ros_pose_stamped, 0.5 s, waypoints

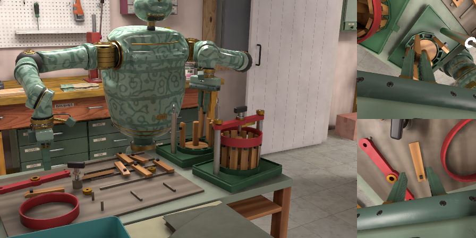R 368 -619 110, -1 2 -100, 96 -28 -1, 39. L 452 -31 220, 0 -9 -100, -93 -36 3, 11. Base. Camera 1511 -1031 570, -74 62 -26, 64 77 1
right_pose: {position: {x: 0.3675, y: -0.6189, z: 0.1101}, orientation: {x: -0.801, y: -0.599, z: -0.002, w: 0.008}}
right_gripper: {position: 0.0389}
left_pose: {position: {x: 0.4522, y: -0.0306, z: 0.2197}, orientation: {x: 0.825, y: -0.564, z: 0.026, w: 0.035}}
left_gripper: {position: 0.0109}
base: {forward: 0.0000, left: 0.0000, turn_left: 0.000}

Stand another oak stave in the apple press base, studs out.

right_pose: {position: {x: 0.3666, y: -0.6279, z: 0.0759}, orientation: {x: -0.802, y: -0.598, z: 0.005, w: -0.001}}
left_pose: {position: {x: 0.4558, y: -0.0084, z: 0.1793}, orientation: {x: 0.672, y: -0.741, z: -0.001, w: 0.003}}
left_gripper: {position: 0.0000}
base: {forward: 0.0000, left: -0.0001, turn_left: 0.000}
